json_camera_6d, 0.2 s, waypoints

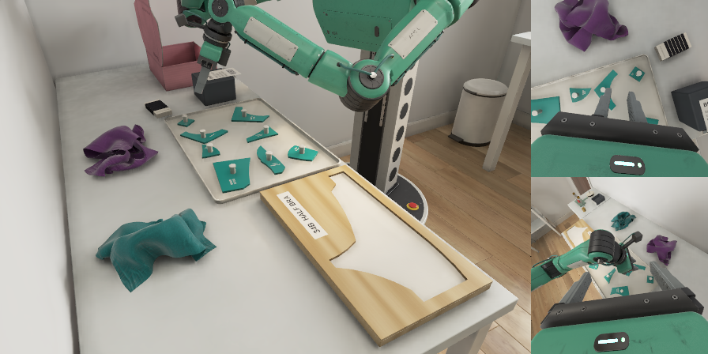R -131 -505 969, -1 96 -28, -99 3 14, 110. L -170 -239 1010, -38 77 52, 1 -56 83, 30. Base. Camera 501, -3 -83 -56
{"right": {"position": [-0.131, -0.505, 0.969], "rotation": [-0.146, -0.277, -0.950, -0.989, 0.027, 0.144], "gripper": 0.110}, "left": {"position": [-0.170, -0.239, 1.010], "rotation": [-0.925, -0.323, -0.200, 0.015, -0.556, 0.831], "gripper": 0.030}, "base": [0.000, 0.000, 0.000]}

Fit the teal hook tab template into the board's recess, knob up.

{"right": {"position": [-0.131, -0.505, 0.969], "rotation": [-0.145, -0.277, -0.950, -0.989, 0.027, 0.143], "gripper": 0.110}, "left": {"position": [-0.207, -0.238, 1.049], "rotation": [-0.940, -0.306, -0.151, 0.050, -0.560, 0.827], "gripper": 0.030}, "base": [0.000, 0.000, 0.000]}
